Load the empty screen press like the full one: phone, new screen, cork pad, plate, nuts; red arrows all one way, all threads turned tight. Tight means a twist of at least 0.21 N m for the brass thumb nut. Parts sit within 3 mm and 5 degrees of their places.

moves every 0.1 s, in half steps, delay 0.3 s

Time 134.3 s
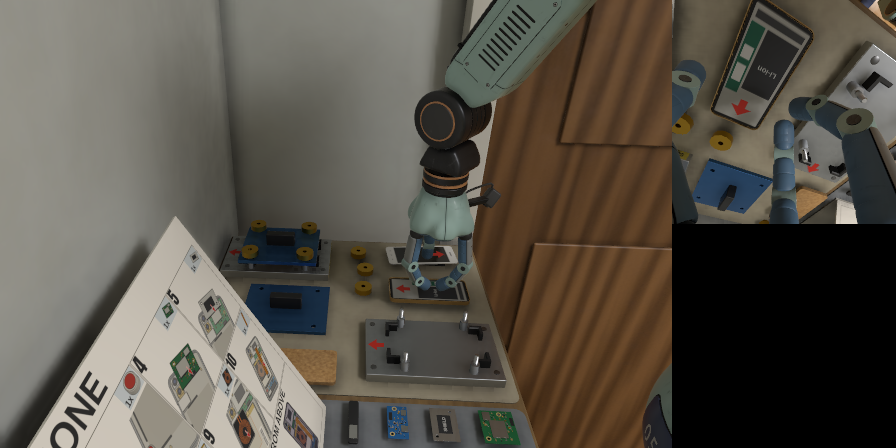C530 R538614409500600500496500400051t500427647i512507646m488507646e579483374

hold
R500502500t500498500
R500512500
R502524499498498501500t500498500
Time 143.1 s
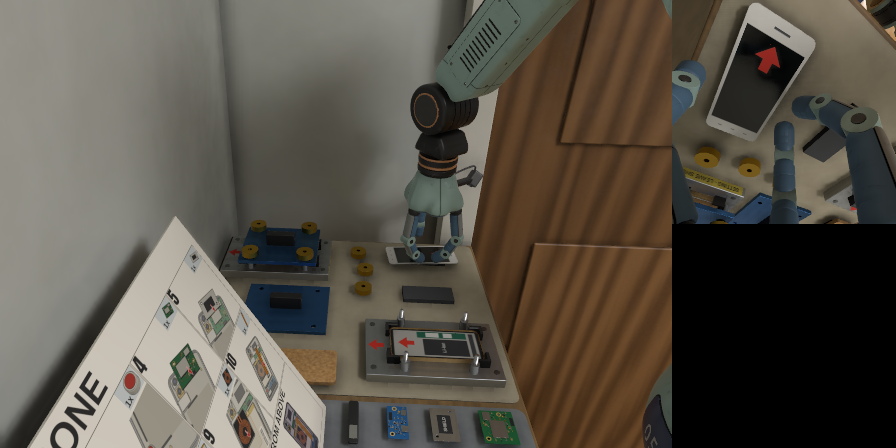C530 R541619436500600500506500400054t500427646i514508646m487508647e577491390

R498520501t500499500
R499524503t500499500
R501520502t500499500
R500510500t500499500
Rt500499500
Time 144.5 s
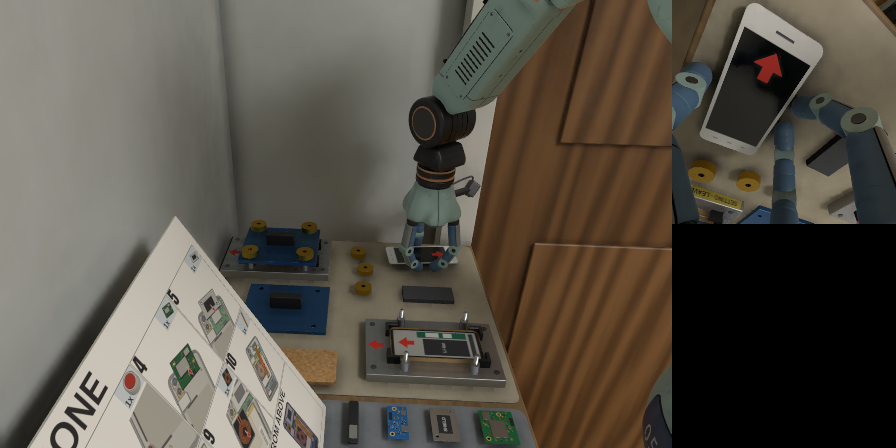C530 R540624436500600500506500400050t500432648i514508646m487508647e575494392

Rt500503500
Rt500503500
Rt500503500
Rt500503500
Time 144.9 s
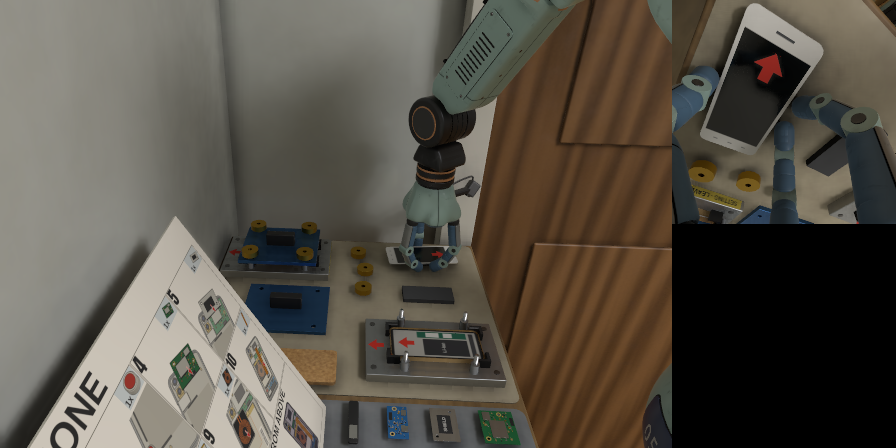C530 R540624436500600500506500400047t500437648i514508646m487508647e575494392

Rt500503500
Rt500503500m499500500
Rt500504500m499499500
Ri499498500
Rt500504499m499498499
Ri499497500m499497499
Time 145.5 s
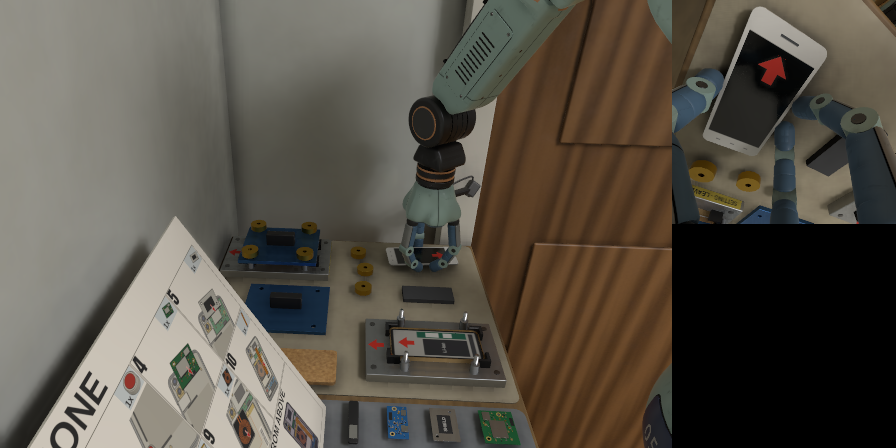C530 R540624436500600500506500400045t500440648i514509646m487508647e575494392

R500498500t500505500i500496500m500497500
R500480500500510500500t500508500m501497500
R499456498500524500500
R499440485500552500500t500504500i500501500m501500500
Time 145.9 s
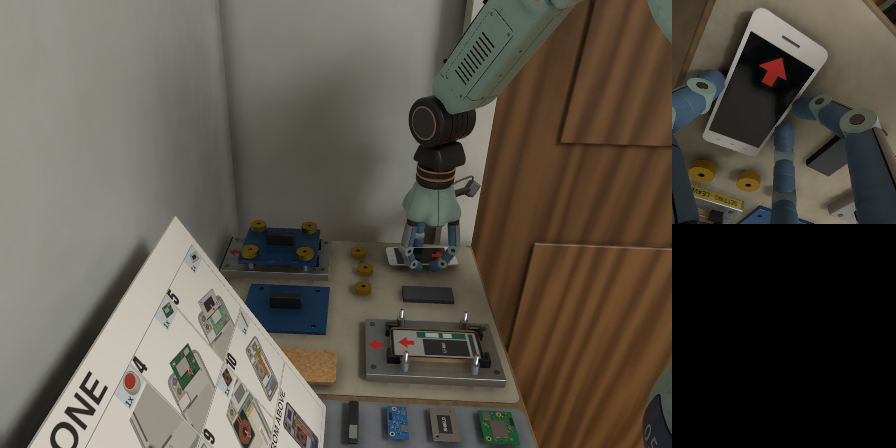C530 R540624436500600500506500400045t500441647i513508647m486508646e575494392

R497438469500582500500t500506500m501500499
R496460455500598500500t500507500i500500499
R495486446502606499500t500507500m501498499
R495498442499610498500t500507500m501496499
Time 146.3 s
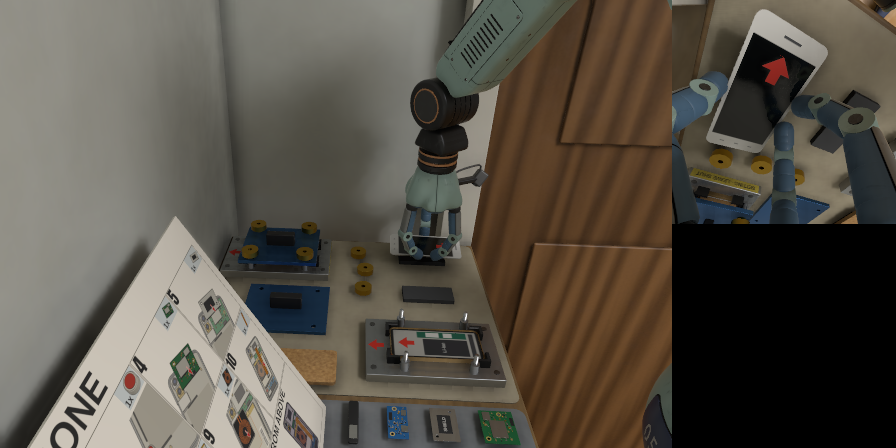C530 R540615435500600500485500401043t500444647i514508647m486508647e578489388

R495500440500610500500i500499499m502495498
R495500440500612500500
R495500440500610500500
R495500440500610500500
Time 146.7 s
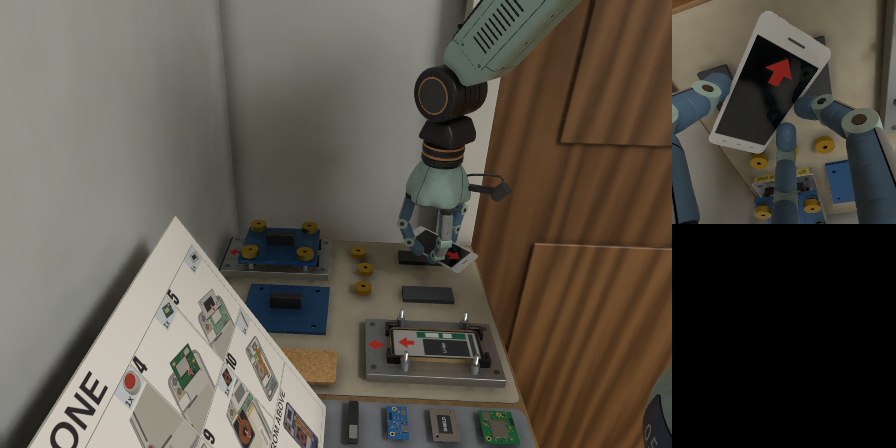C530 R539610424500600501419500441043t500446647i514510647m486510647e581484380

R495500440500610500500
R495498440501610502500
R495500442501612502500
R495502442501612502500
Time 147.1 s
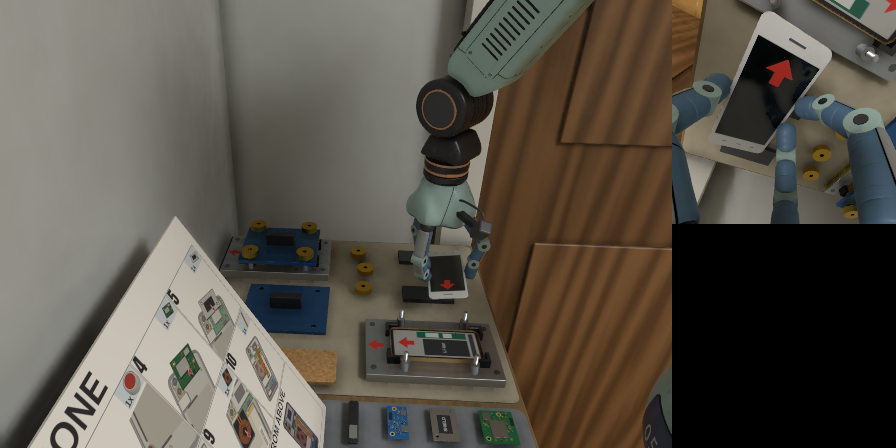C530 R538610410500600501402500522043t500446647i514511647m486510647e581481373

R494504445501606502500
R495516459498584501500
R498528477498558501500
R499532492500536500500
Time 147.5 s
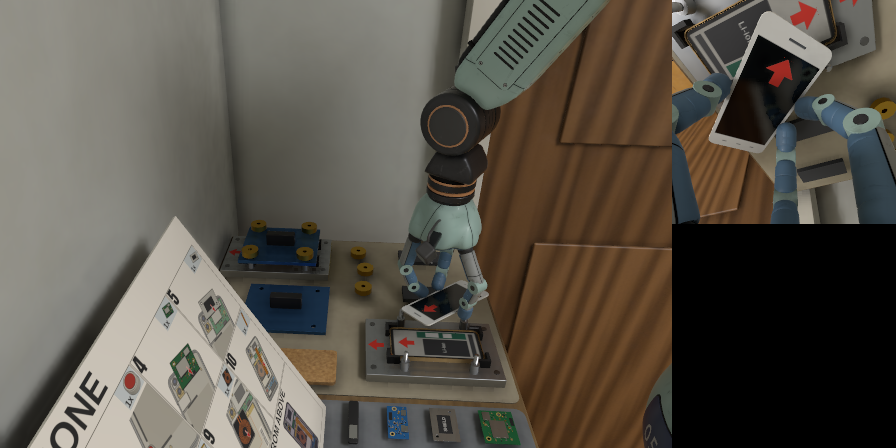C530 R537610397500600502451498587043t500446647i514511647m486510647e582479366

R500530496500522500500
R499518498
R500506500
R501500502501500502500
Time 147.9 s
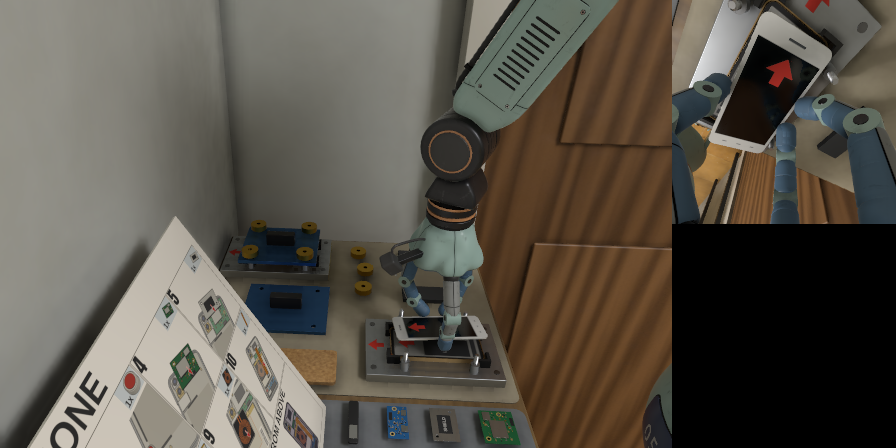C530 R537616391500600502499498600043t500446647i514511647m486510647e578481366

hold
hold
R499496496507502497500
R499494492516502496500
